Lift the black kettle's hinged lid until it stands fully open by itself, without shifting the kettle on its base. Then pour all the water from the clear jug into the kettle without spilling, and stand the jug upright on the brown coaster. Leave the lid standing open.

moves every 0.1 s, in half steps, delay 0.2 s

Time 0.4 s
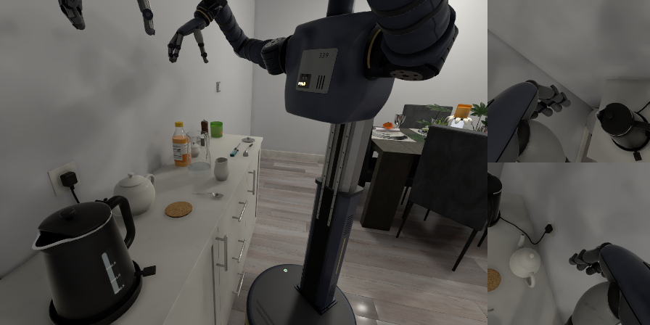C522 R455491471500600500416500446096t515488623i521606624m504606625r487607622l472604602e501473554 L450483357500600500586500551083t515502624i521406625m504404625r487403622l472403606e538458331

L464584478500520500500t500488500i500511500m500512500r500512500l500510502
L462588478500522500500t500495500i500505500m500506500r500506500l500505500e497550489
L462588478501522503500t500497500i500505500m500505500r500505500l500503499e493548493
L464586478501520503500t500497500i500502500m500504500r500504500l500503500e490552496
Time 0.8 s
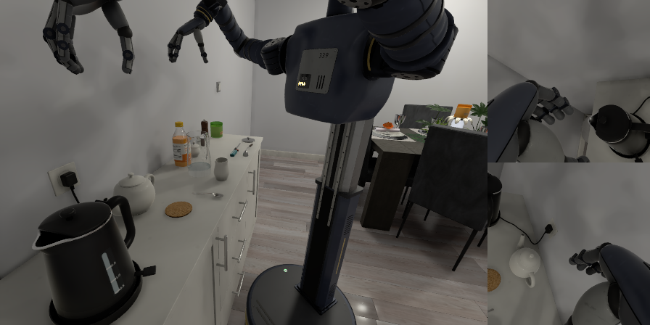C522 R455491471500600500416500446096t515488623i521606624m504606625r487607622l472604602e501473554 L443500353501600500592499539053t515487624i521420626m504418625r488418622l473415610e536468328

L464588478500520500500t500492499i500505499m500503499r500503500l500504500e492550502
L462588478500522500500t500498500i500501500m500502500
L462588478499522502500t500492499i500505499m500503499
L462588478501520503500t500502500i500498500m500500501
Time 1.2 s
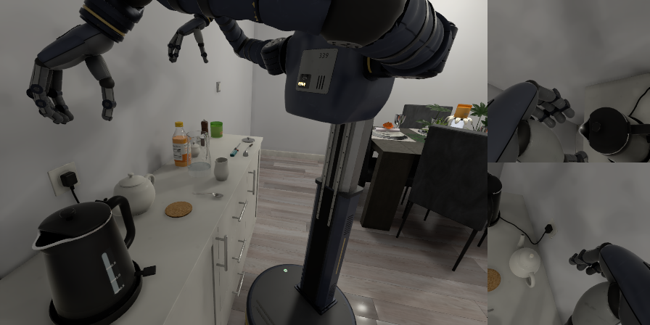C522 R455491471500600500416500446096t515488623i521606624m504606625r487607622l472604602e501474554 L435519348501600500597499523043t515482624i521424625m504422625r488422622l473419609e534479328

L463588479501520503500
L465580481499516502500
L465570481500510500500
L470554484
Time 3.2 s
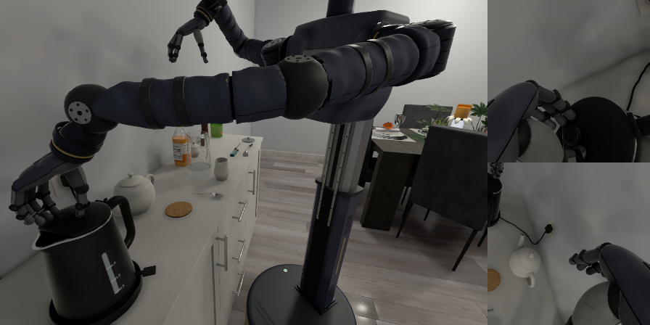C522 R455491471500600500416500446096t515488623i521606624m504606625r487607622l472604602e501474554 L420561341500600500600500504034t515475624i521427625m504426625r488426622l472424609e524504345

Lt500490500i500512500m500512500r500512500l500512500
Lt500495500i500506500m500506500r500506500l500506500
Lt500496499i500502499m500501499r500506500l500506500
Lt500493498i500501499m500498499
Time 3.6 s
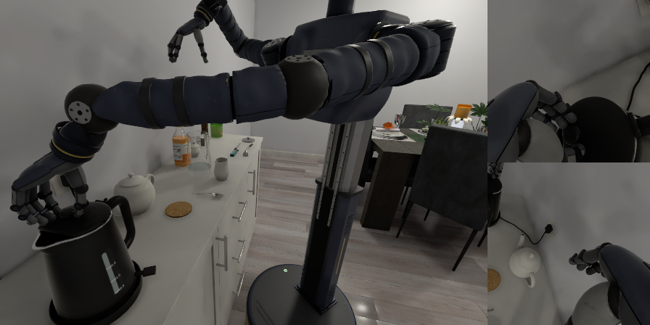C522 R455491471500600500416500446096t515488623i521606624m504606625r487607622l472604602e501474554 L421561341500600500600500504024t515473624i521434626m504434625r488433622l472431609e524504344

Lt501490498i500503499m500500499
Lt501491498m500501500
Lt501490498i500503500m500502500r500502500l500502500
Li500503499m500502500
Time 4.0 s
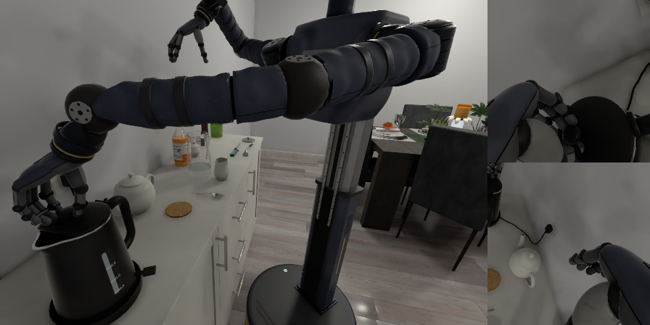C522 R455491471500600500416500446096t515488623i521606624m504606625r487607622l472604602e500474554 L421561341500600500600500504021t515471624i521436624m504433624r488436622l472434609e524504344

L496496502494500501500i500504499m500502500r500502500l500502500
L499492506487500501500t500490498m500502500r500502500l500502500e505486489
L499486509481500504500
L501482513474502507500i500504499m500502500r500502500
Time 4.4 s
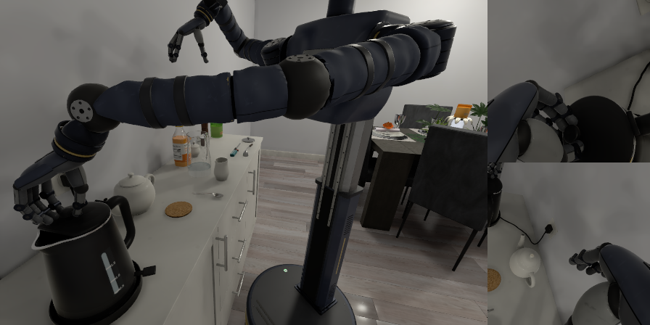C522 R455491471500600500416500446096t515488623i521606624m504606625r487607622l472604602e500474554 L421561341499600497600501504019t515470624i521437625m504436624r488438622l472436609e524504344

L501480517467502508500t501490497
L503480518465500507500i499505499
L501480522467500508500
L502484523464500508500
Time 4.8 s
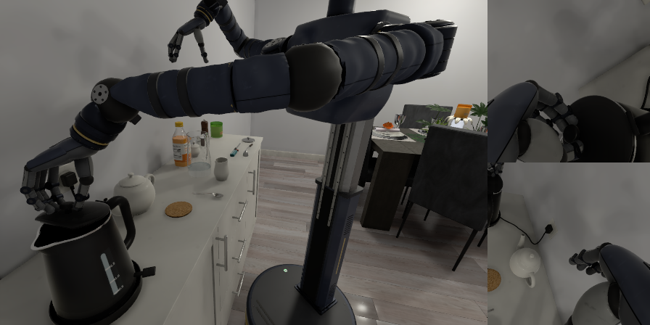C522 R455491471500600500416500446096t515488623i521606624m504606625r487607622l472604602e501474554 L421557343495597476600506503018t515469624i521437625m504437625r488440622l472438609e526500340

L502484523464500508500
L503484525464500508500
L503488525464500508500e485486521
R500500500 L503488525465500507500
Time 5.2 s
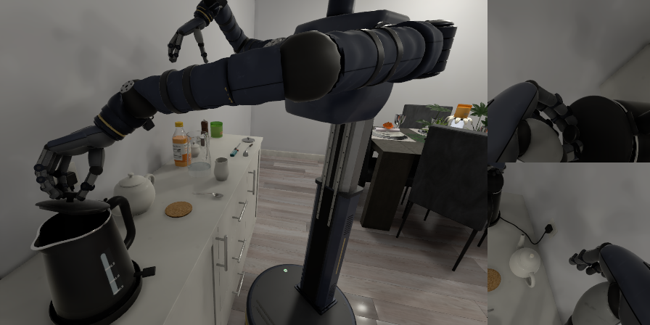C522 R455491471500600500416500446096t515488623i521606624m504606625r487607622l472604602e501474554 L422553346489587452599513501018t515470624i521437625m504437625r488440622l472438609e525497340

L503490525465500507500
L504492528464502508500e487514525
L504494528464502508500e487526528
L505496526465500507500e488532530
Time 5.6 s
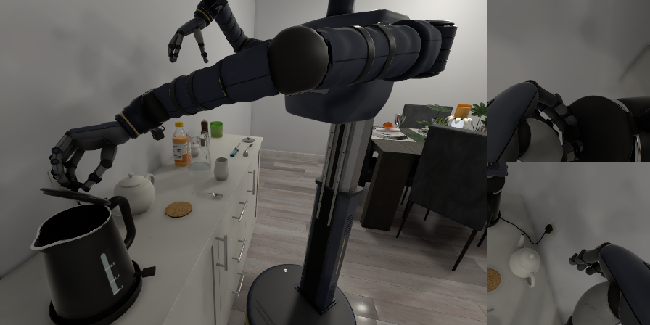C522 R455491471500600500416500446096t515488623i521606624m504606625r487607622l472604602e501473554 L423551350485571431598518497018t515470624i520437625m504437625r488440622l472438609e522495345

L504498528464500508500e493536531
L504500528464500508500e494540532
L504502528464500508500e495540535
L503504525467500508500e494538536
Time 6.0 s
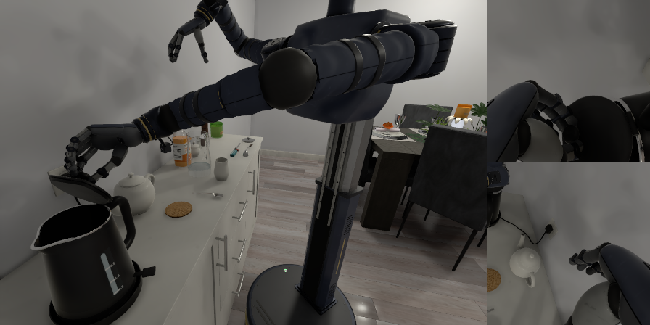C522 R455491471500600500416500446096t515488623i521606624m504606625r487607622l472604602e501473554 L424549355481550415597523491017t515470624i520437625m504437625r488440622l472438609e520501350

L503504525470500507500e498538534
L502504523472500506500e500534531
L502504515478500505500t503490498e501530524
L501504513483500504500e503524518
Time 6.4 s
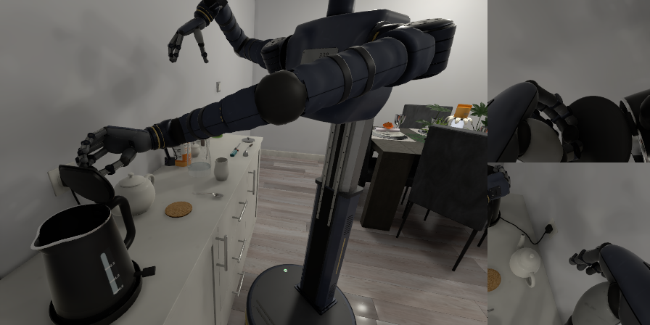C522 R455491471500600500416500446096t515488623i521606624m504606625r487607622l472604602e501473554 L425549360479528406596525486017t514470624i520437625m504437625r488440622l472438609e520509357

L501504510486500503500e502520515
L499504509489500503500t502489497i500506499m500502500r500501500l500502500e503516514
Le502510508
hold
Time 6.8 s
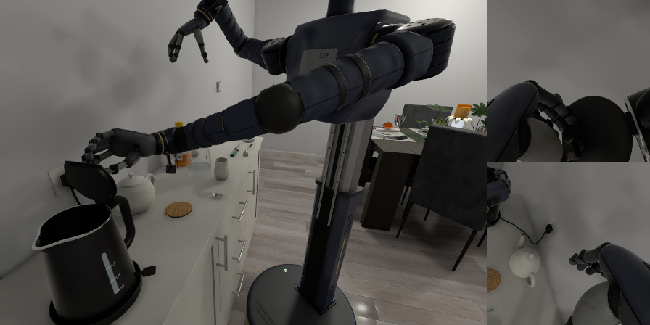C522 R455491471500600500416500446096t515488623i521606624m504606625r487607622l472604602e501474554 L426549362478516404595526483017t515469624i520437625m504437625r488440622l472438609e520515361

hold
hold
Lt501494498i500503499m500501499
Lt500501500i499500500m500501500
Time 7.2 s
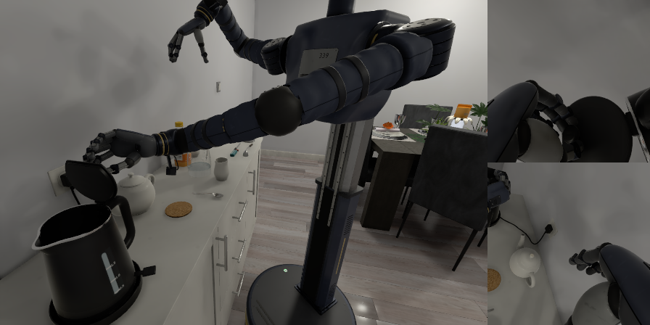C522 R455491471500600500416500446096t515488623i521606624m504606625r487607622l472604602e501474554 L426549363478514403595526482018t515470624i521437625m504437625r488441622l472440609e520516362

Lt500501500i500498500m500498500r500498500l500498500
Lt500502500i500497500m500497500r500497500l500497500
L500500500t500503500i500496500m500495500r500495500l500495500
Lt500507500i500492500m500492500r500488500l499488500
Lt501512500i500488500m500489500l500485500
Lt501509500m500491500r500490500l500487500
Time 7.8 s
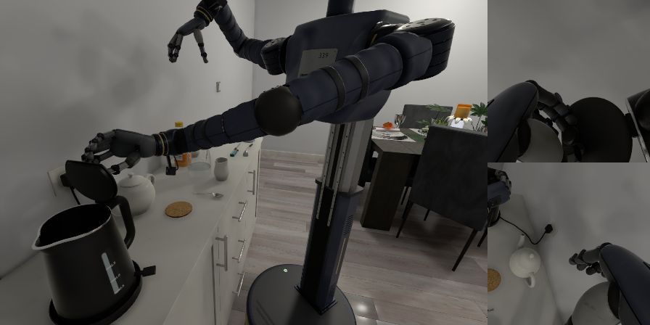C522 R455491471500600500416500446096t515488623i521606624m504606625r487607622l472604602e501474554 L425549363478514403595526482025t515474624i520434625m504433625r488437622l472436609e520516362

Lr500492500l501493500
hold
hold
hold
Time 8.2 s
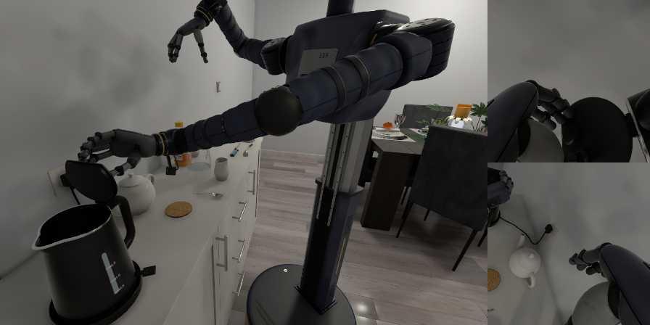C522 R455491471500600500416500446096t515488623i521606624m504606625r487607622l472604602e501474554 L425549363478514403595526482045t515483624i521423625m504423625r488424622l472421609e520516362

L502496508
L506492525498500499500e505512508
L517488544498502499500e508524505
L531488557500506500500e515532498
L553494552500514500500e529544473
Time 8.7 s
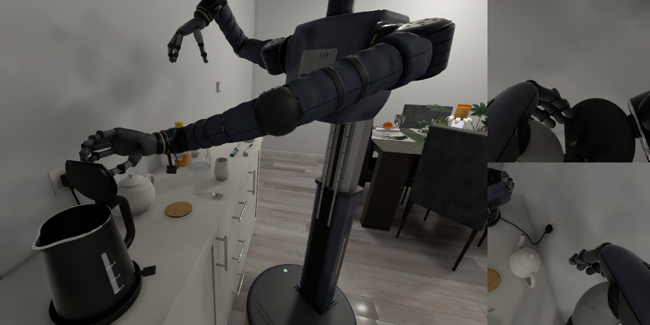C522 R455491471500600500416500446096t515488623i521606624m504606625r487607622l472604602e501473554 L426548365478514403595526482046t515484624i521422625m504423625r488422622l472420609e520517363

L580508534499522502500e555556438
L598520505499524502500e566548416
L601524478500518500500
L596528459498512499500
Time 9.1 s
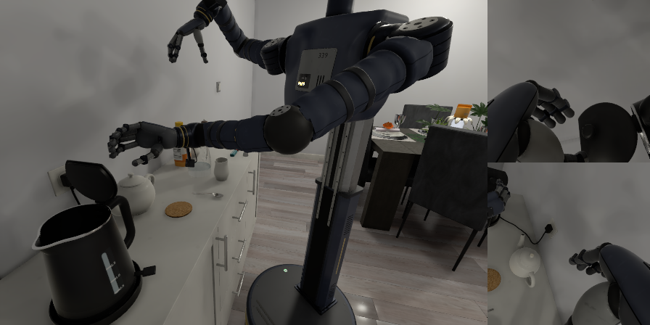C522 R455491471500600500416500446096t515488623i521606624m504606625r487607622l472604602e501473554 L437548376468514406593526472046t515484624i521422625m504423625r488422622l472420609e527526356

L591530448497508501500
L589530445500506500500e570502426
L587528444500506500500e570494430
L586524438500506500500e575490433
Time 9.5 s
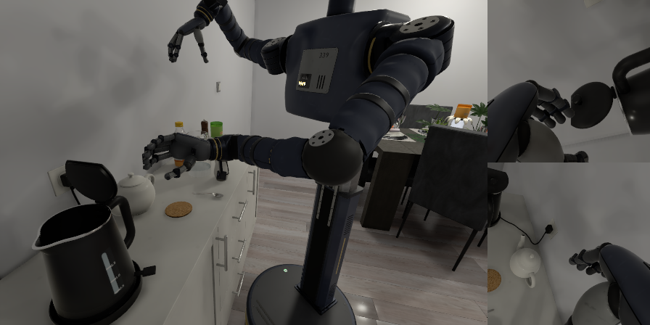C522 R455491471500600500416500446096t515488623i521606624m504606625r487607622l472604602e501473554 L457553369458514410589526462046t515484624i521422625m504423625r488422622l472420609e542531338

L586524434500504500500e580488437
L583522432500504500500e582480440
L579520429498504499500e585476447
L576516427498504499500e587470451
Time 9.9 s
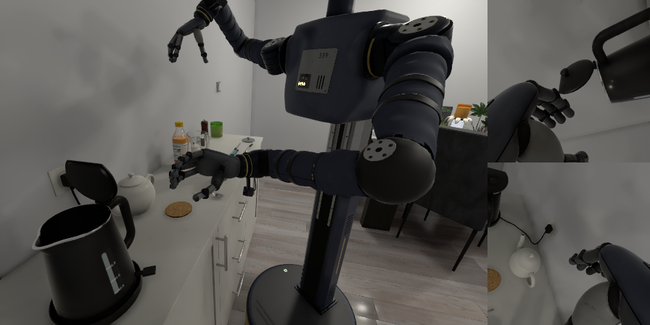C522 R455491471500600500416500446096t515488623i521606624m504606625r487607622l472604602e501474554 L476558356453514413587526458046t515484624i521422625m504423625r488422622l472420609e559529323

L574514426500504500500e589466456
L574510423e590460462
L574510423500502500500e590458469
L572512422500504500500e590456476
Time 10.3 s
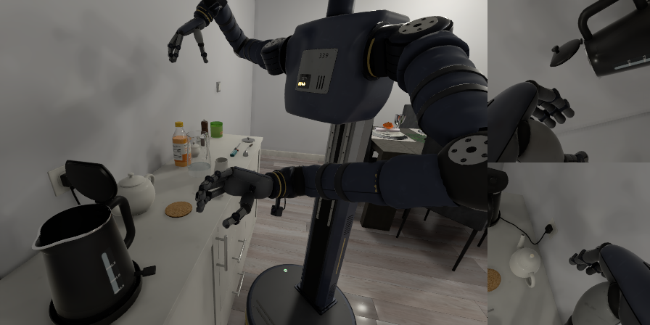C522 R455491471500600500416500446096t515488623i521606624m504606625r487607622l472604602e501474554 L492562340450514414585526455046t515484624i521422625m504423625r488422622l472420609e578522312

L572512422500504500500e591454483
L570510426e582456490
L563508433500502500500
L551508445
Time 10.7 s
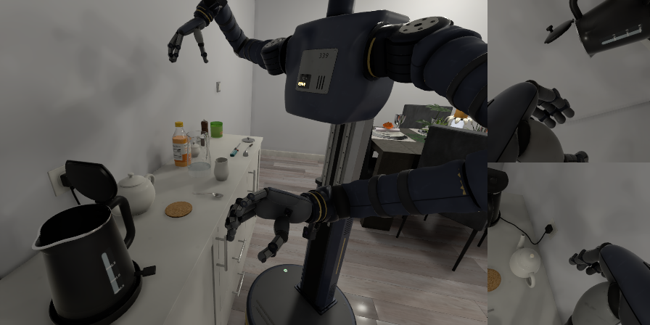C522 R455491471500600500416500446096t515488623i521606624m504606625r487607622l472604602e501473554 L508564323448514416584526452046t515484624i521422625m504423625r488422622l472420609e598513306

L536506461498502499500
L521504478
L506502490500500500500
hold
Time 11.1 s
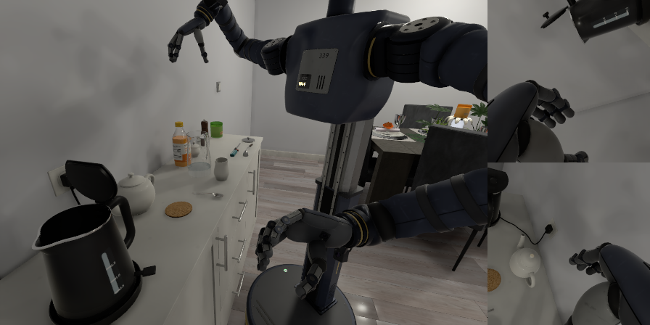C522 R455491471500600500416500446096t515488623i521606624m504606625r487607622l472604602e501474554 L520566311446514417583526451046t515484624i521422625m504423625r488422622l472420609e611506306

hold
hold
hold
R501500498500498500500
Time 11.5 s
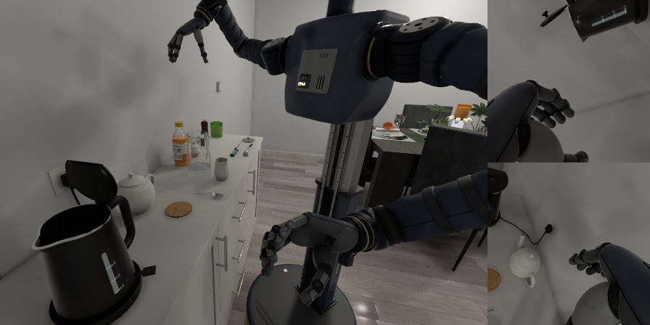C522 R455491471500600500416500446096t515488623i521606624m504606625r487607622l472604602e501474554 L520566310446514417583526451046t515484624i521422625m504423625r488422622l472420609e612506306

R499500494500496500500
R496500491501494498500e485502493
R494502487500492496500e479502489
R492502483499488494500e476508490 L500500500
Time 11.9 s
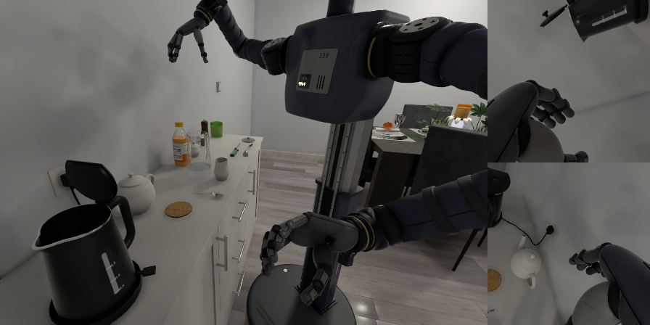C522 R455491470500600500417500445096t515488623i521606624m504606625r487607622l472604602e500474554 L521566310446514417583526451046t515484624i521422625m504423625r488422622l472420609e612506306

R491504480498486496500e474514489
R492506479498484496500e469520485
R492506479497482493500e465524481
R490508478495482490500e465528481
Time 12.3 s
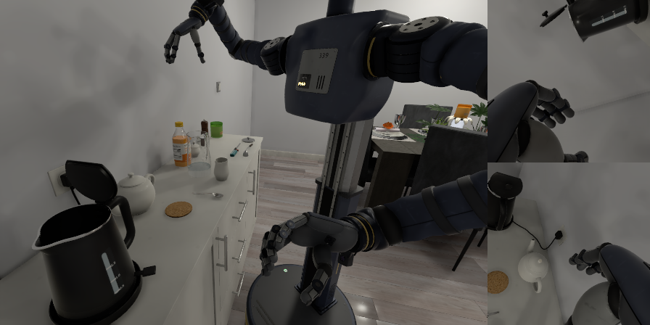C522 R453492466504600500422503437096t515488623i521606624m504606625r487607622l472604602e495476552 L520566310446514417583526451046t515484624i521422625m504423625r488422622l472420609e612506306

R488514478493482489500e465536481
R485516479490482489500e468542480
R485520483489482488500e472554480 Le502502501
R485524490487484487500e480564483
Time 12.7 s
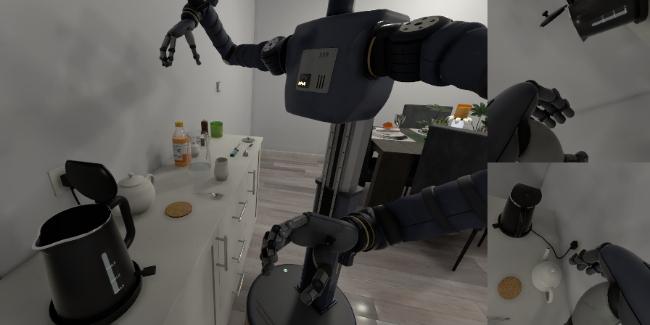C522 R451494461511599496432505427096t515488623i521606624m504606625r487607622l472604602e487482547 L520566310446514417583526451046t515484624i521422625m504423625r488422622l472420609e612505306

R482532498485486483500e488572485
R481536507482488484500e497574486
R479542518480492483500e507576488
R480548528480494483500e520578494
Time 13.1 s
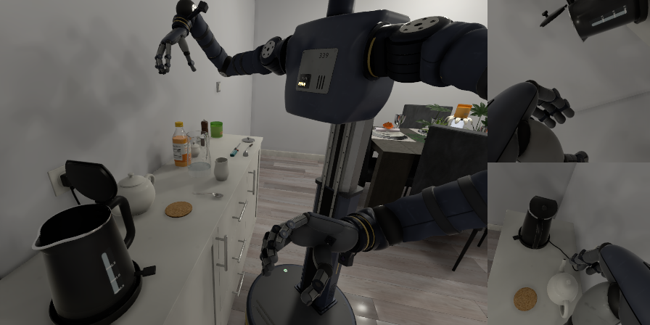C522 R448499459523597487442503419096t515488623i521606624m504606625r487607622l472604602e482496543 L521566310446514417583526451046t515484624i521422625m504423625r488422622l472420609e612506306

R480554539478498482500e533574500
R484560552478502482500e544572501
R489566564480506483500e555568506
R494570574483510482500e561562508
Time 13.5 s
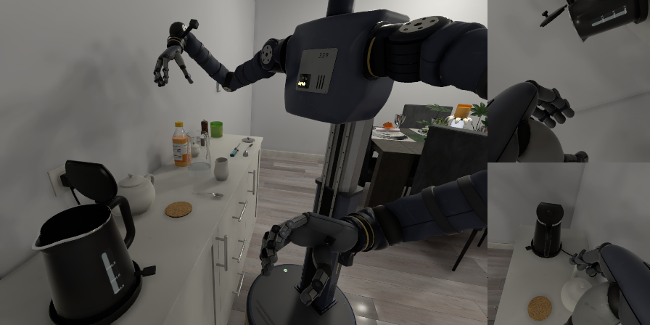C522 R444510466536589473444497417096t515488623i521606624m504606625r487607622l472604602e486513542 L520566310446514417583526451046t515484624i521422625m504423625r488422622l472420609e612506306

R500572583485514483500e570556508
R509572591487516487500e578546511
R518570599489518488500e583534514
R528566602491520487500e585524515
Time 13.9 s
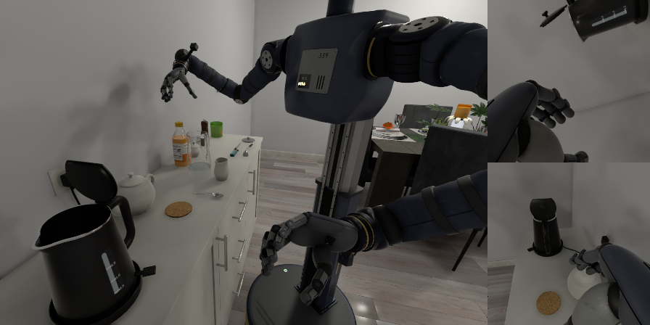C522 R443525482543579457436493423096t515488623i521606624m504606625r487607622l472604602e500527543 L520566310446514417583526451046t515484624i521422625m504423625r488422622l472420609e612506306

R537560603495522490500e585514515
R542554602496522491500e583506514
R546546600500520493500e577500513
R548538593501518494500e571494511
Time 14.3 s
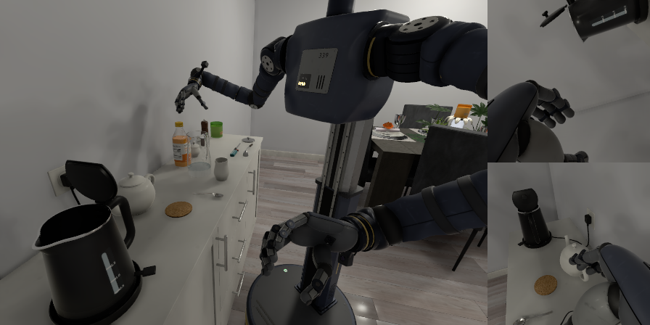C522 R450539504541572445424494435096t515488623i521606624m504606625r487607622l472604602e519533546 L520566310446514417583526451046t515484624i521422625m504423625r488422622l472420609e612506306

R549528585503518495500e566490508
R548520575502516497500e558488505
R544516565502514497500e549488505
R537512554504512498500e540488504
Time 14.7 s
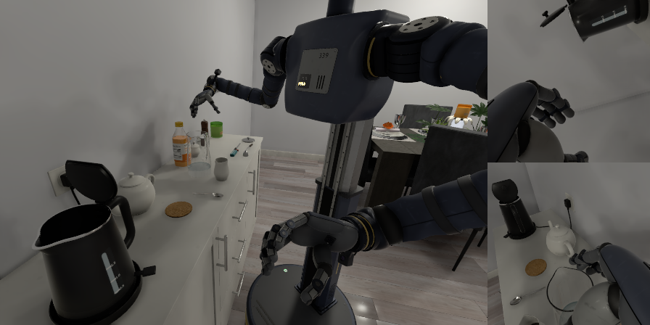C522 R461547524535571439415497448096t515488623i521606624m504606625r487607622l472604602e535533548 L520566310446514417583526451046t515484624i521422625m504423625r488422622l472420609e612506306

R529506540504508498500e531488503
R522504528503506499500e521490504
R512502515
R504500505
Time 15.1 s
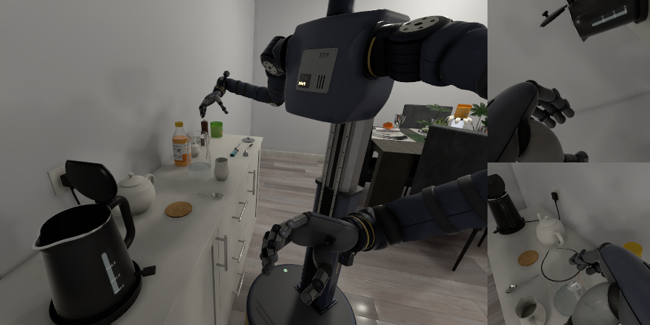C522 R468549535531572438411499455096t515488623i521606624m504606625r487607622l472604602e545530549 L521566310446514417583526451046t515484624i521422625m504423625r488422622l472420609e612505306

hold
hold
R492516502498498496500t500508501i500492501m500492500r500492500l500494503
R485532505492496495500t500512501i500488501m500488500r500488500l500491505
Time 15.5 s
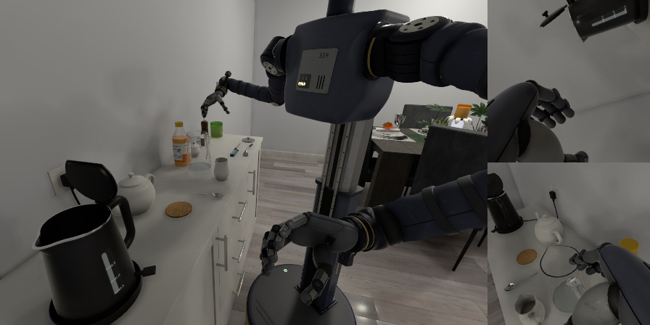C522 R469549536530572438410499456096t515488623i521606624m504606625r487607622l472604602e546530549 L520566310446514417583526451046t515484624i521422625m504423625r488422622l472420609e612506306

R480546506490494494500t500512501i500487501m500488500r500488500
R474552507488494493500t500512500i500489500m500488500r500488500l501494503
R474556507488492493500t500512500i500489500m500488500r500488500l501491503
R475554506488492493500t500512500i500489500m500488500r500488500l501490502
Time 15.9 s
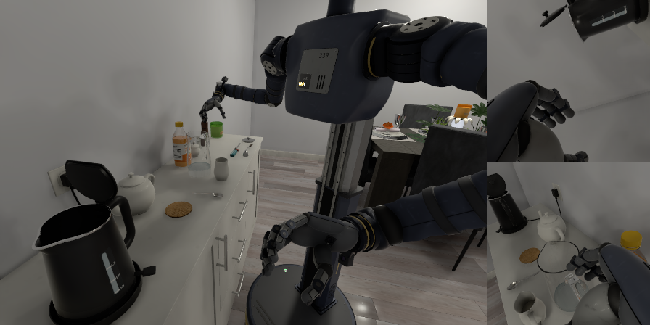C522 R466556537536567435412500453078t515500624i521592626m504594625r488594622l472596607e541531549 L521566310446514417583526451046t515484624i521422625m504423625r488422622l472420609e612506306

R475554506488494493500t500512500i500489500m500488500r500488500l500489501
R474554507488494493500t500504500i500499500m500499500r500495500l500493500
R474556507488492493500t501515498i500493499m500497499r500495500l500494500
R475556506490492494500t500502500i500497500m500497500l500496500
